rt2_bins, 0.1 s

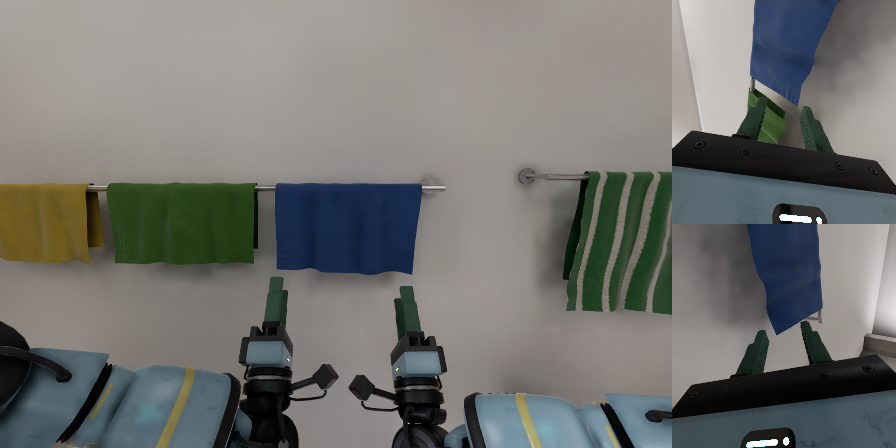R 649 -114 1216, 71 1 71, -71 0 71, 44. L 649 96 1232, 71 1 71, 71 0 -71, 45. Base. Head 0 10. Camera 175 0 1431, 98 0 -17, 0 -100 0

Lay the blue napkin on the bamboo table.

0 135 126 130 128 128 127 152 135 127 130 128 128 127 150 128 128 128 128 128
